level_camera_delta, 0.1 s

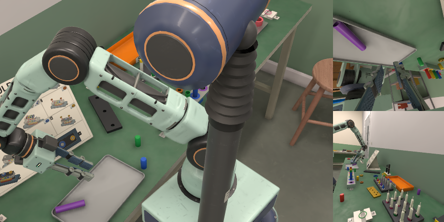R -227 961 729, 70 70 13, -20 2 98, 31. Base. Camera 1051, 1 70 71, 100 -1 0

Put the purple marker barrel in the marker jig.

R469511459501493499500 B500500500
